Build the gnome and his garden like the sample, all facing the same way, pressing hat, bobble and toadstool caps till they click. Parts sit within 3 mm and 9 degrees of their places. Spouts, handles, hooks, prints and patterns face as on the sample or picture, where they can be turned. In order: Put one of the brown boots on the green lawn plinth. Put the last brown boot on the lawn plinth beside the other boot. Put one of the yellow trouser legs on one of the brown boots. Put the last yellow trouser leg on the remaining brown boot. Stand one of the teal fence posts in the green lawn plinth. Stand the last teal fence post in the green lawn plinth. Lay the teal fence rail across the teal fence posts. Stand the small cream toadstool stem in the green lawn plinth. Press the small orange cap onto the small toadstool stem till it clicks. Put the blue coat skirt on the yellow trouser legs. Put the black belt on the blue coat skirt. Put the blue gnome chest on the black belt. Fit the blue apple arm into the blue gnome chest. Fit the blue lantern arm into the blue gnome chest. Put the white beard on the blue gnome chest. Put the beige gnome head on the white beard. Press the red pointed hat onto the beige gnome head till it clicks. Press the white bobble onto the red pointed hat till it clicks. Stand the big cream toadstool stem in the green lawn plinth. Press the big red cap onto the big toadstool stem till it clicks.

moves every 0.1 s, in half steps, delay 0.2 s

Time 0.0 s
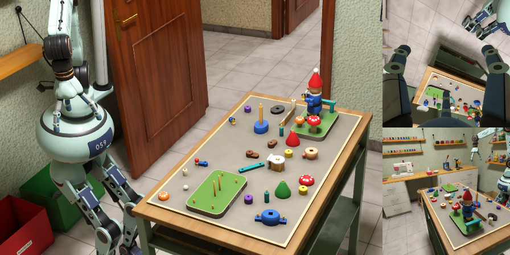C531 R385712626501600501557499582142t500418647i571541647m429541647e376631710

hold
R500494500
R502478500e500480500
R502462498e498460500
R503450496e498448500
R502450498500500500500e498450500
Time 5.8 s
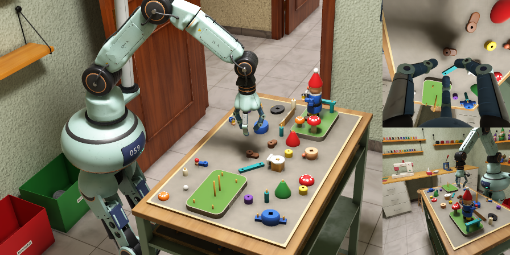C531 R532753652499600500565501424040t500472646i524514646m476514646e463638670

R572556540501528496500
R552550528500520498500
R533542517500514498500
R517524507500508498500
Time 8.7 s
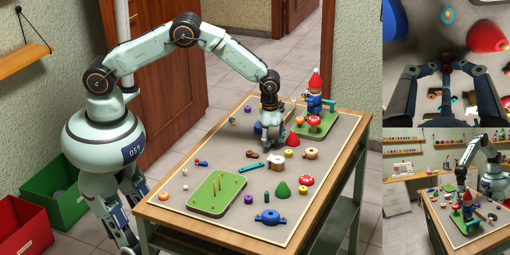C531 R551776663500600501543501410022t500481646i517510645m484510645e482662674

R466444457500526500500
R444444430500540500500
R432452411500554500500
R425460404500564500500
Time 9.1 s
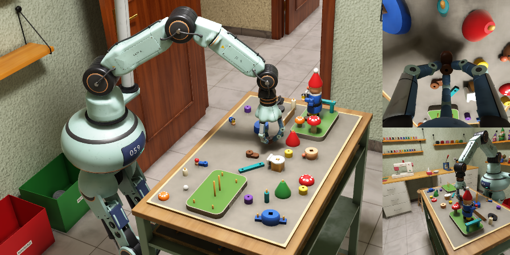C531 R548768659500600501533501406022t500481646i517510646m484510646e478656672

R423466402502568500500
R421470401502570502500
R422472399500572502500
R422472399500574502500i489492494
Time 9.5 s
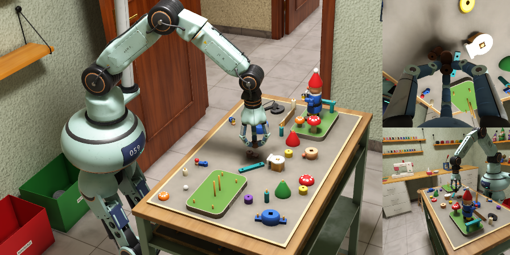C531 R532758639501600501489501401022t500481646i517510646m484509646e466644663

R423474402500570502500
R422478399500566502500
R426486406500556502500
R437494416500544502500
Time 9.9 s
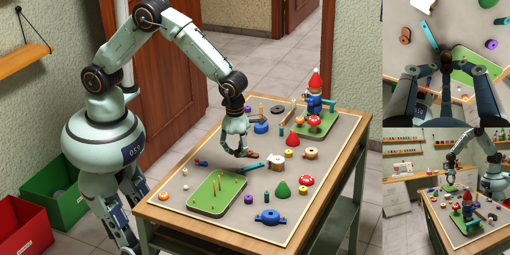C531 R515752617501600501439502421022t500481646i517509646m484509646e456639654

R453508438498532502500
R469520461498520502500
R485516481500510500500
hold
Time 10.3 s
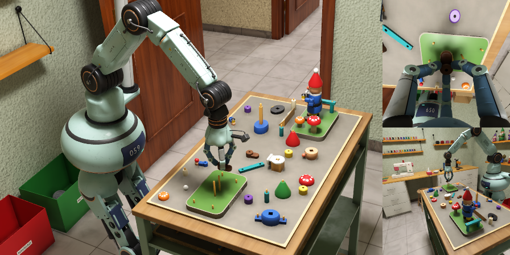C531 R502751599501600501415501447022t500481646i517509646m484509646e450638646

hold
hold
hold
R500502502496504499500
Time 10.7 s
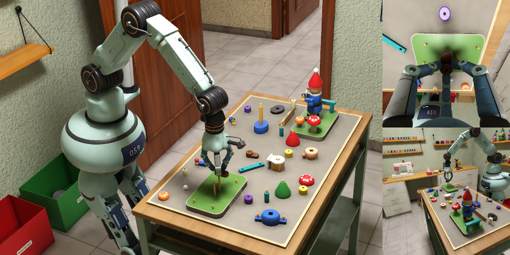C531 R500753596501600501413501451022t500481646i517509646m484509646e450639645

R499506504494506497500
R501516504
R500528502500502500500
R500542500
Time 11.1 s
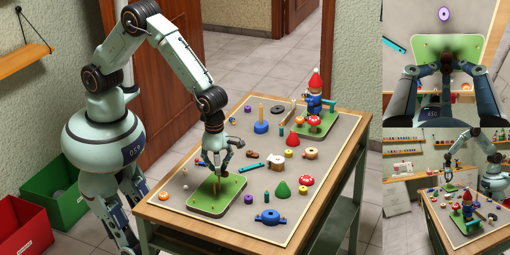C531 R500754597502600499412501453022t500481646i517509646m484509646e449639645

R500550500
R500554500t500510495m509493495
R500552502
R500538502
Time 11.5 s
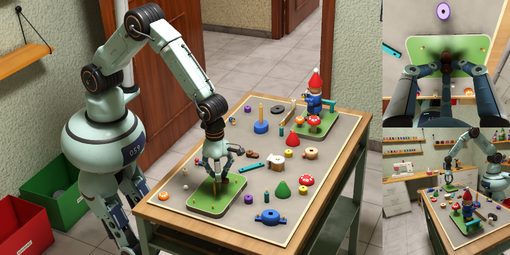C531 R500762597501600499411501453022t500481646i517509646m484509646e452642643

R500520500
R500508500
hold
hold
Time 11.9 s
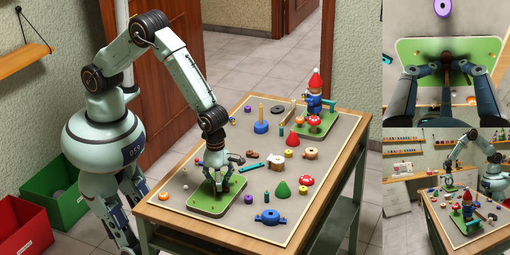C531 R500770597501600499412501453022t500481646i517509646m484509646e455647641

Rt500507497i491494496m507495496
Rt500502499i497498499m502498499
R500496500t500499500i501501500m499500500
R500494500t500497500i503501500m498501500
Rm498501500
hold
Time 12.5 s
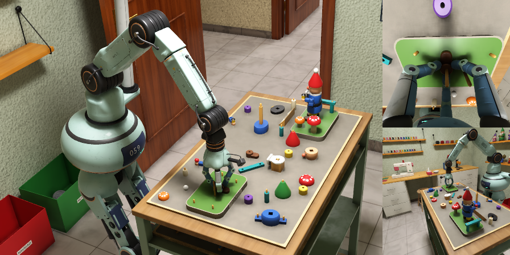C531 R500770597502600499412501453024t500480646i518510646m483510646e455647641

Rm498501500
Rt500499500i501501500
R500496500t500498501m498501501
R500474500i501501501
R500448502
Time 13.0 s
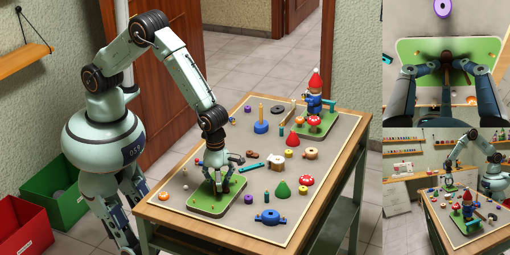C531 R500770597502600499412501453029t500478646i520511646m481511646e455646641

R501424504500498502500
R506412511t500496500i503503500m496502500
R520430534
R533456559500498500500
